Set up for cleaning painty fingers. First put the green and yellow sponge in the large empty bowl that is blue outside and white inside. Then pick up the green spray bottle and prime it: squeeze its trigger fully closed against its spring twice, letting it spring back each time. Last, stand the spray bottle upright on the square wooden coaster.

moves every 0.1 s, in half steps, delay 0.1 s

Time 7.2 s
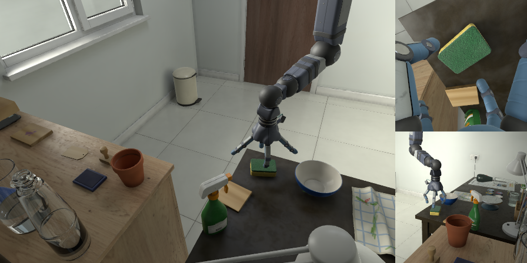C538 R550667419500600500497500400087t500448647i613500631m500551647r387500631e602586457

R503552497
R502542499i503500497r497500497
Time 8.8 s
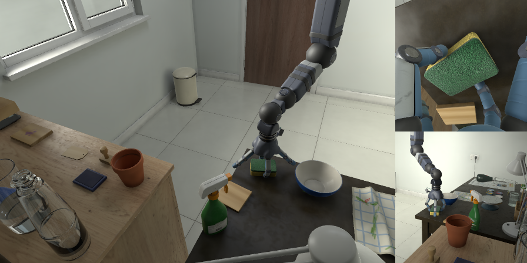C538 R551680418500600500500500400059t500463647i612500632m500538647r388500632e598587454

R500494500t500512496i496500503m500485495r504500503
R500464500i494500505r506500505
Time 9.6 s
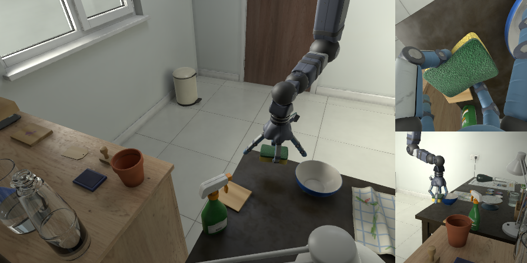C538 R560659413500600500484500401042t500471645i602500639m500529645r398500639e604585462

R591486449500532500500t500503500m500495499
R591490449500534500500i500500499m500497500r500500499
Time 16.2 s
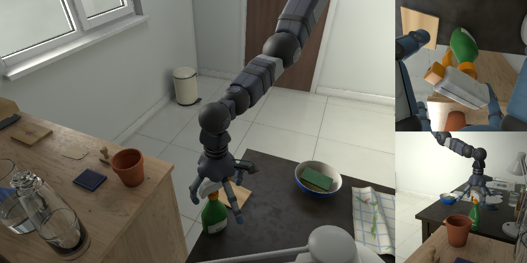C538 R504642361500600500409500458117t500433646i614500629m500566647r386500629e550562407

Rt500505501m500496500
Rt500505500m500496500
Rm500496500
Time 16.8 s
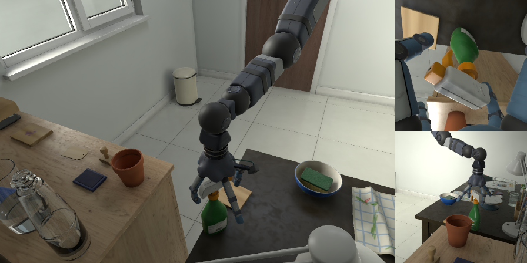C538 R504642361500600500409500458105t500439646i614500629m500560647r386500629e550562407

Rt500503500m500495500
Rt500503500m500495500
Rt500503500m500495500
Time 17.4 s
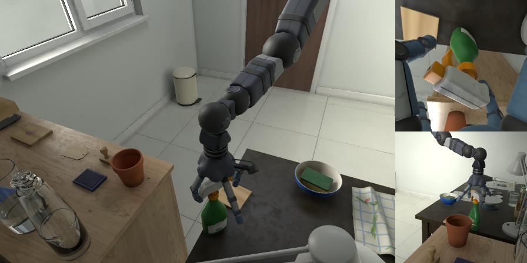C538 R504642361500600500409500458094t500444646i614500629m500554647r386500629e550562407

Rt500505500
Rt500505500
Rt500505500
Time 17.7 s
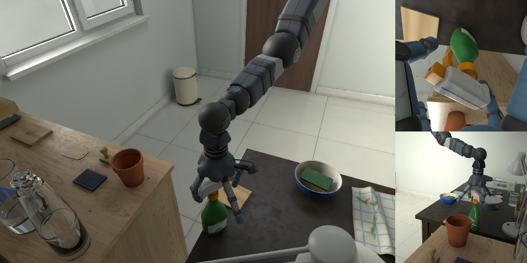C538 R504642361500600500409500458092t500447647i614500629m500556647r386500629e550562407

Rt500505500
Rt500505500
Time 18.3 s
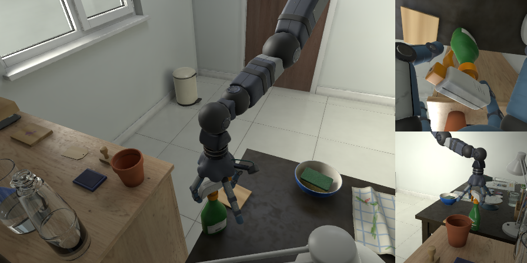C538 R504642361500600500409500458084t500456647i614500629m500556646r386500629e550562407

Rt500505500
Rt500505500m500499500
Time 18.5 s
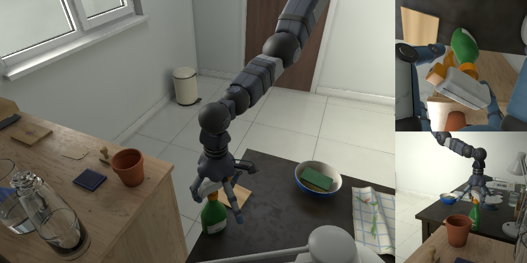C538 R504642361500600500409500458082t500459647i614500629m500557646r386500629e550562407

Rt500505500
Rt500505500
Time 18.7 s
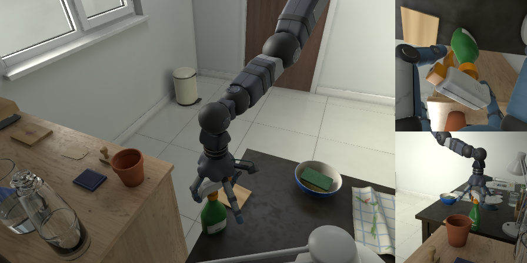C538 R504642361500600500409500458079t500462647i614500629m500557646r386500629e550562407

Rt500501500m500498500
Rt500503499i499500501m500492500r501500501
Rt500506498i495500504m500486500r505500504
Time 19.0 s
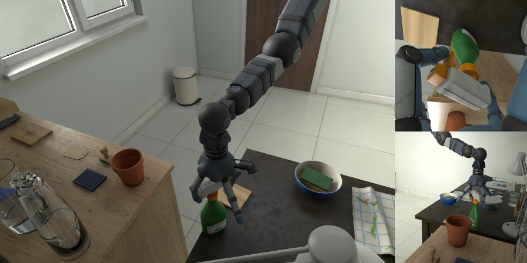C538 R504642361500600500409500458077t500465647i614500629m500557646r386500629e550562407

Rt500508497i494500505m500484499r506500505
R502494499i494500505r506500505
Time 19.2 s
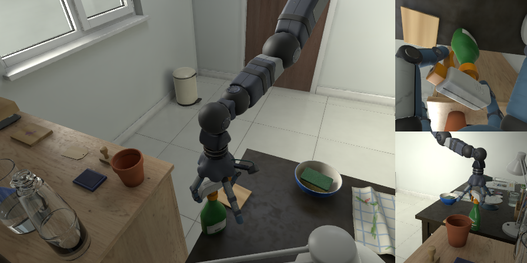C538 R504642361500600500409500458075t500465647i613500630m500555646r387500630e550562407

R499482498t500511497i494500505m500486499r506500505
R498464496i494500505m500488499r506500505
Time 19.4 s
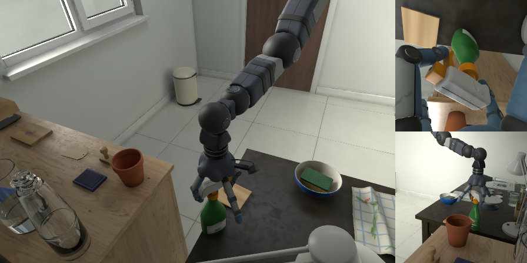C538 R505642361500600500409500458073t500464647i609500634m500553646r391500634e550562408

R497448497i493500505r507500505
R498440501t500510497i494500504r506500504
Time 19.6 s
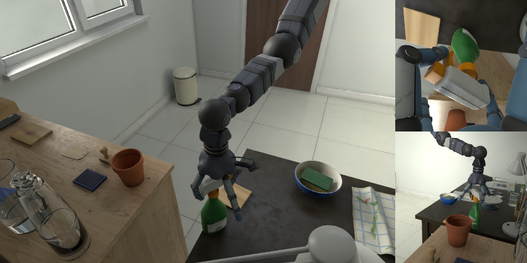C538 R504638361500600500409500458072t500465647i606500636m500552646r394500636e551563408

R500440500
R499456498i496500502r504500502
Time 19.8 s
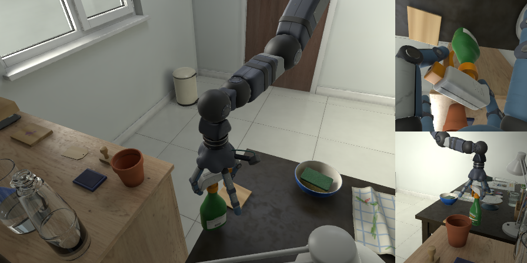C538 R504632361500600500409500458071t500465647i602500639m500552646r398500639e552564409

R499480498i496500502r504500502
Ri496500502r504500502
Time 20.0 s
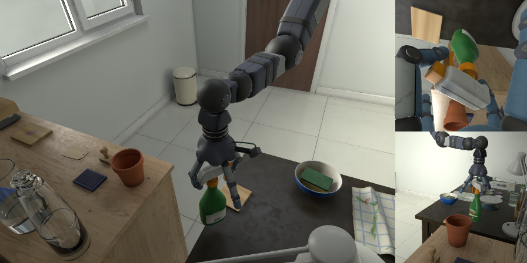C538 R504627361500600500409500458071t500465647i600500640m500552646r400500640e552564409

R499496498i495500503r505500503
hold
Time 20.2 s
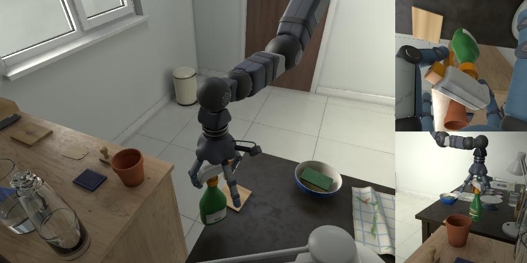C538 R505627361500600500409500458071t500465647i597500642m500552646r403500642e552564409

Rt500517493i498500501m500477496r502500501
Rt500527488i500500499m500463490r500500499
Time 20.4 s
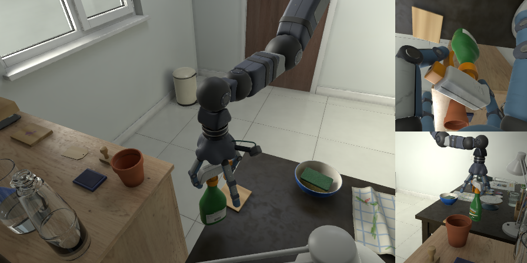C538 R504627361500600500409500458071t500465647i595500643m500552646r405500643e552564409

Rt500529486i500500499m500459487r500500499
Rt500529487i498500501m500462487r502500501
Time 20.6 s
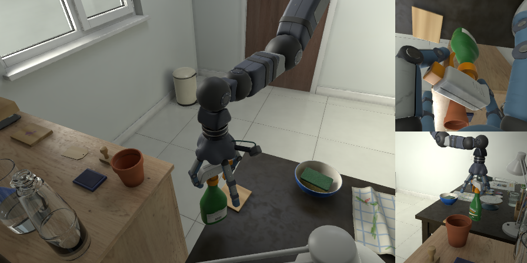C538 R504627361500600500409500458062t500469645i594500644m500547646r406500644e552564409

Rt500526488i497500502r503500502
hold
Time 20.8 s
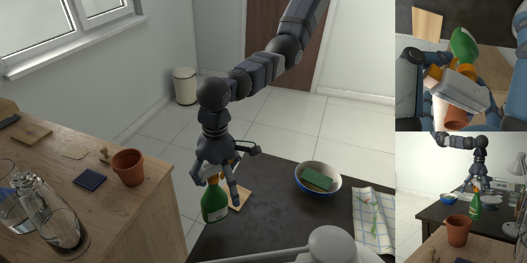C538 R504627361500600500409500458052t500473644i594500643m500541644r406500643e552564409

Ri497500501r503500501
Rt500519492m500475494
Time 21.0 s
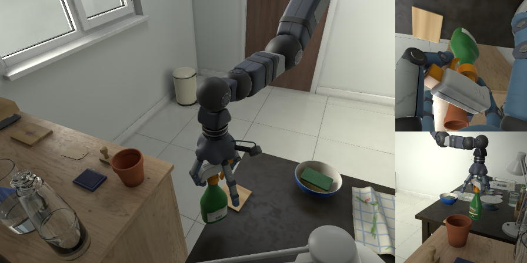C538 R504627361500600500409500458051t500474644i591500645m500541643r409500645e552564409

Rt500513495m500484498
Rt500509497i499500500m500489500r501500500
Rt500507498m500492500
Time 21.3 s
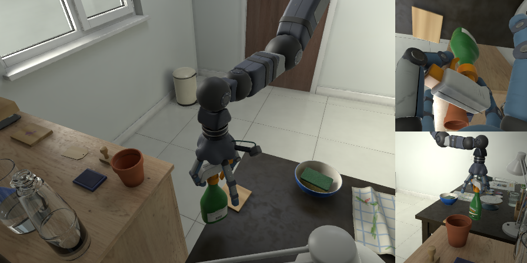C538 R504627361500600500409500458053t500474645i590500645m500543644r410500645e552564409

Rt500506499m500493500
Rt500505499i501500500m500493500r499500500
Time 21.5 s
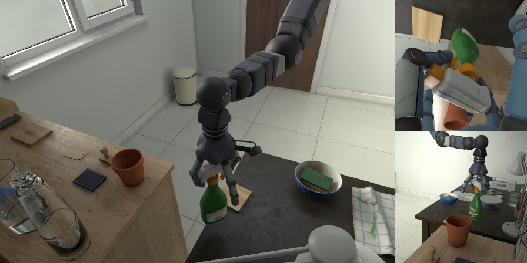C538 R504627361500600500409500458057t500472646i589500645m500546646r411500645e552564409

Rt500505498i503500499m500494499r497500499
Ri505500498m500493500r495500498
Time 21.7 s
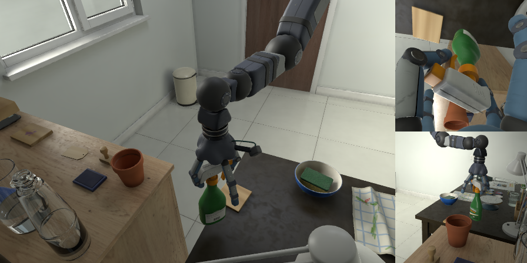C538 R504627361500600500409500458062t500470647i589500645m500548646r411500645e552564409

Rt500506498i506500497m500494500r494500497
Ri507500496r493500496
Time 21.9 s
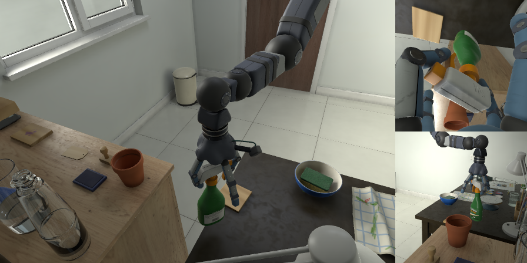C538 R504627361500600500409500458066t500468647i591500644m500550646r409500644e552564409

Ri507500496r493500496
Rt500507498i507500496r493500496
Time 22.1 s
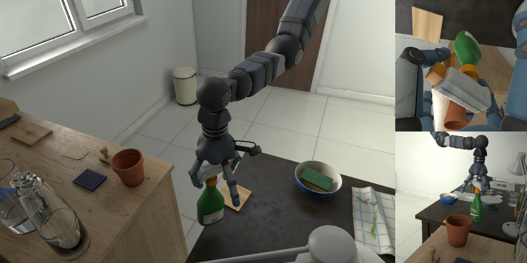C538 R504627361500600500409500458068t500467648i595500643m500551647r405500643e552564409

Ri506500497m500493500r494500497
Ri505500497r495500497
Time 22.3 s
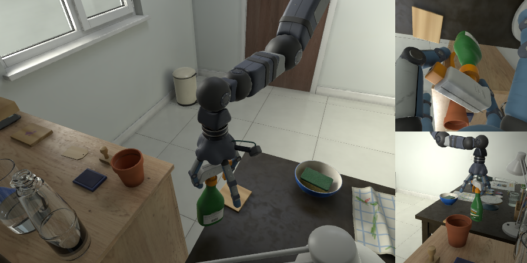C538 R504627361500600500409500458068t500467648i599500640m500551647r401500640e552564409

Rm500493499
Rt500512496i503500498m500485498r497500498
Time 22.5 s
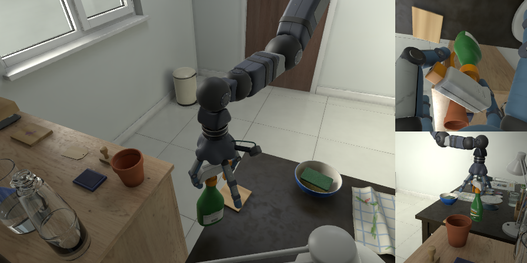C538 R504627361500600500409500458069t500467648i603500638m500552647r397500638e552564409

Rt500521491i501500500m500471493r499500500
Rt500530485i496500503m500458486r504500503
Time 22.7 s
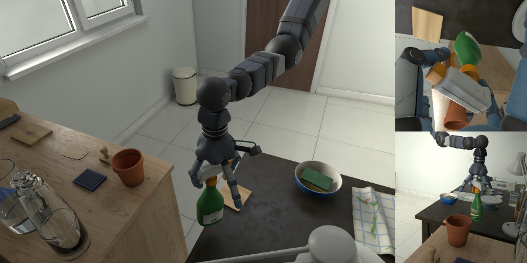C538 R504627361500600500409500458067t500468648i604500637m500551646r396500637e552564409

Rt500531484i494500504m500457485r506500504
Ri496500502r504500502
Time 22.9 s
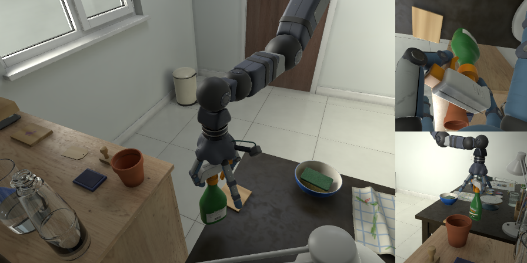C538 R504627361500600500409500458052t500475645i603500638m500542644r397500638e552564409

Ri496500502m500466489r504500502
Ri495500503r505500503
Rt500521490i493500504m500472493r507500504
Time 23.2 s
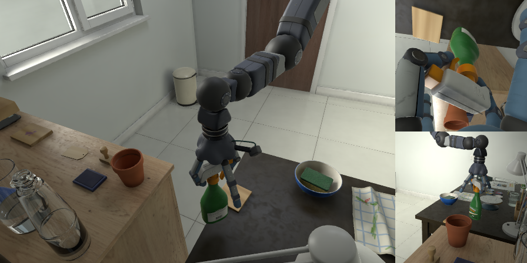C538 R504627361500600500409500458051t500475645i600500640m500541643r400500640e552564409

Rt500515494i493500503m500481497r507500503
Rt500510497i496500502m500489500r504500502
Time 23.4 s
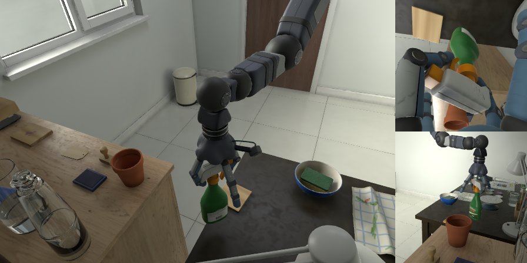C538 R504627361500600500409500458051t500475645i596500642m500541644r404500642e552564409

Rt500507498i497500501m500492501r503500501
Rt500506498i497500501m500494500r503500501
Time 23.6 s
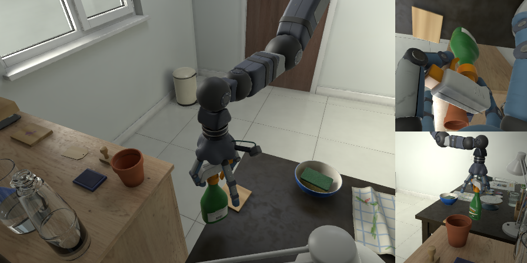C538 R504627361500600500409500458053t500474645i592500644m500543645r408500644e552564409

Rt500506498i498500501m500494500r502500501
Rt500506498i502500499m500494499r498500499
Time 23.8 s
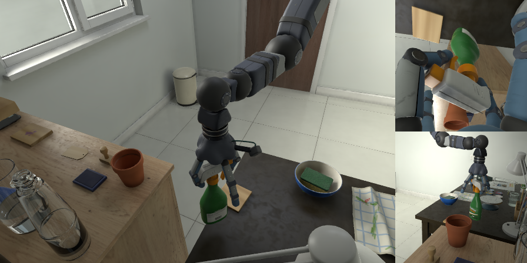C538 R504627361500600500409500458059t500472647i591500645m500547646r409500645e552564409

Rt500506498i505500497m500494500r495500497
Rt500506498i508500496m500494500r492500496
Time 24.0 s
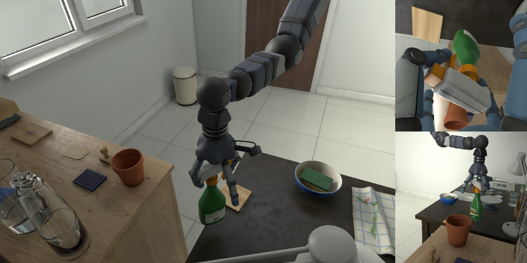C538 R504627361500600500409500458063t500470647i590500645m500549646r410500645e552564409

Ri509500496r491500496
Rt500507498i508500496m500493500r492500496
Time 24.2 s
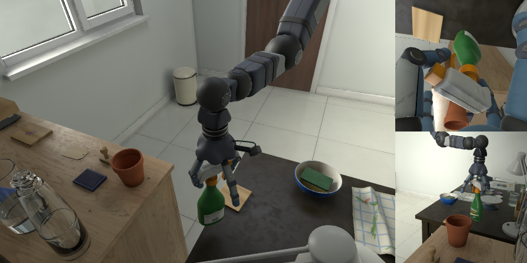C538 R504627361500600500409500458066t500468648i594500643m500550647r406500643e552564409

Rt500507498i506500496m500493500r494500496
Ri505500497r495500497
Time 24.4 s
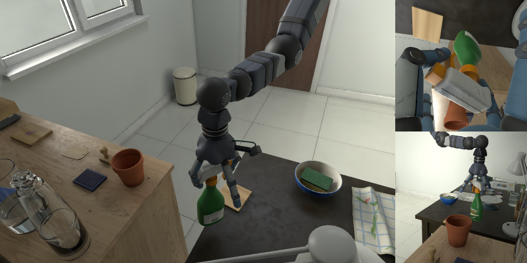C538 R504627361500600500409500458067t500468648i600500640m500551647r400500640e552564409

Ri505500497r495500497
Rt500507498i504500497r496500497
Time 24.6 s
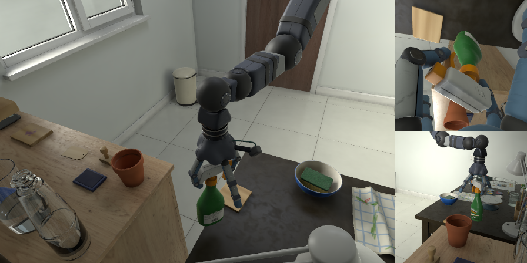C538 R504627361500600500409500458068t500467648i603500638m500552647r397500638e552564409

Ri504500497r496500497
Ri504500497r496500497
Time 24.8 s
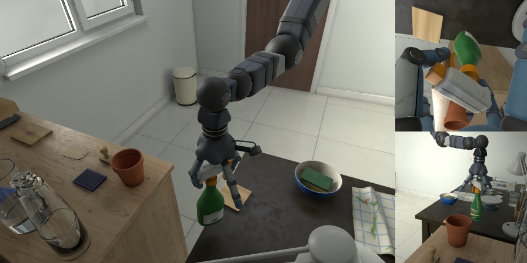C538 R504627361500600500409500458068t500467648i607500636m500552647r393500636e552564409

R505498511t500509497m500490499
R524504540t500510497i502500499m500489499r498500499
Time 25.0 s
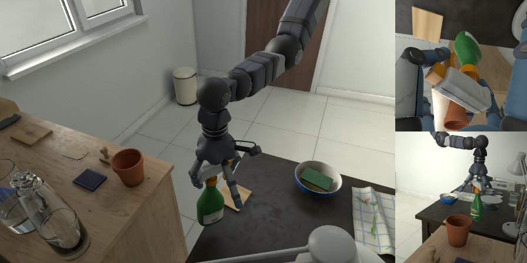C538 R504627361500600500409500458068t500467648i607500636m500552647r393500636e552564409

R540510567i498500501r502500501
R549514581i497500502r503500502
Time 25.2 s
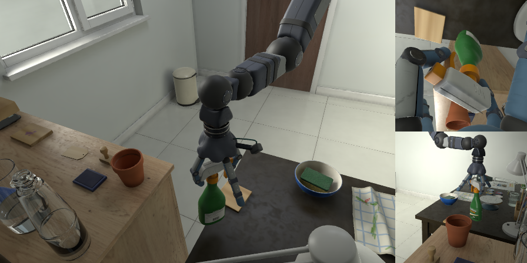C538 R506627365500600500409500458068t500467648i609500634m500551647r391500634e554568412

R547512582i496500503r504500503
R550512583i494500504r506500504
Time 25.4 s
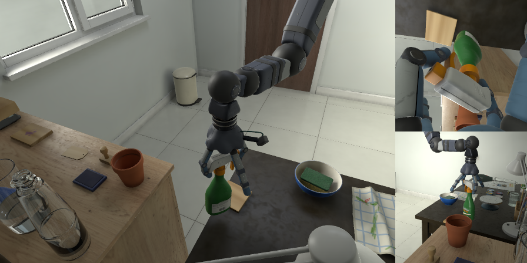C538 R512629374500600500409500458068t500468648i607500635m500551647r393500635e560575419

R547512578
R540510567
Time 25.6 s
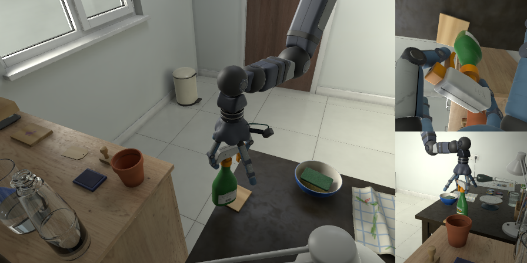C538 R517630383500600499409500458068t500468648i605500637m500551647r395500637e567580427

R529506551i497500502r503500502
R516502526
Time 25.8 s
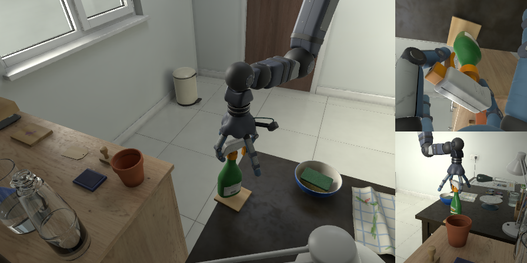C538 R522632391500600499409500458067t500468648i602500639m500551647r398500639e573583433

hold
hold
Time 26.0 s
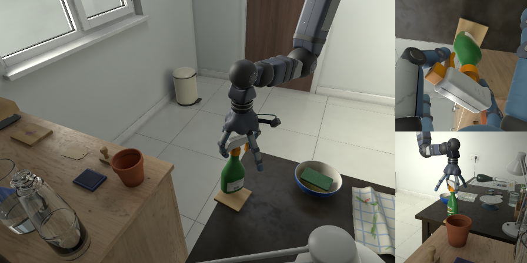C538 R525633394500600500409500458067t500468648i600500640m500551647r400500640e575584436

hold
hold
